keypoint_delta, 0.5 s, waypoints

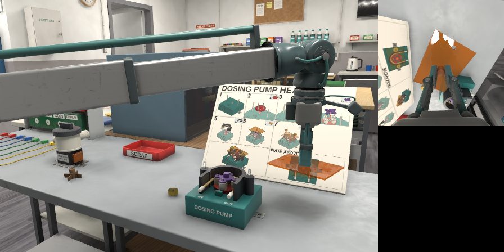R 262 234 656, 0 100 0, -32 0 -95, 16. Base. Camera 1241, -1 23 97, 100 3 0

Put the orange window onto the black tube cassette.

R350479507488500485509500514 B500500500
